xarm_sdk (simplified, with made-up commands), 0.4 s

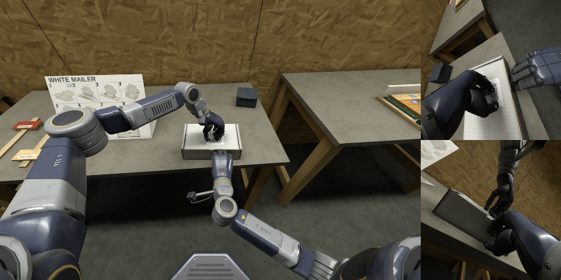R 492 -27 38, 71 -1 -71, 71 0 71, 16, tips 15 31 124, 21 63 125, 4 62 126, -12 62 121, -27 65 110. L 568 -8 92, -7 14 -99, -31 94 16, 24, tips 15 -27 124, 21 -67 125, 4 -66 125, -13 -67 122, -28 -69 110. Base. Head 0 48. Camera 111 0 590, 67 0 -74, 0 -100 0
right.set_servo_cartesian([492.1, -27.2, 38.5, 134.9, 0.2, 89.7])
right.set_gripper_position(141)
right.move_thumb(15.0, 31.4, 124.0)
right.move_index(20.7, 62.6, 125.0)
right.move_middle(4.1, 62.0, 125.5)
right.move_ring(-12.0, 62.1, 121.4)
right.move_little(-27.5, 64.5, 109.5)
left.set_servo_cartesian([568.2, -7.8, 92.4, 171.1, -1.4, -161.8])
left.set_gripper_position(213)
left.move_thumb(15.0, -27.3, 124.3)
left.move_index(21.0, -66.9, 125.2)
left.move_middle(4.5, -65.8, 125.1)
left.move_ring(-12.9, -66.7, 121.7)
left.move_little(-27.7, -69.1, 109.5)
base.move(0.0, 0.0, 0.0)
head.move(0.0, 47.9)

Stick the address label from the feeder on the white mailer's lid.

right.set_servo_cartesian([492.7, -27.0, 38.3, 134.9, 0.1, 89.7])
right.set_gripper_position(143)
right.move_thumb(14.8, 31.5, 124.0)
right.move_middle(4.1, 62.9, 125.8)
right.move_ring(-12.0, 62.3, 121.4)
left.set_servo_cartesian([556.9, -5.5, 84.8, 170.0, -2.2, -161.9])
left.set_gripper_position(236)
left.move_thumb(14.8, -28.0, 124.4)
left.move_index(22.0, -66.9, 125.2)
left.move_middle(4.7, -71.5, 127.4)
left.move_ring(-13.0, -66.7, 121.7)
left.move_little(-27.8, -68.9, 109.5)
base.move(0.1, -0.1, 0.0)
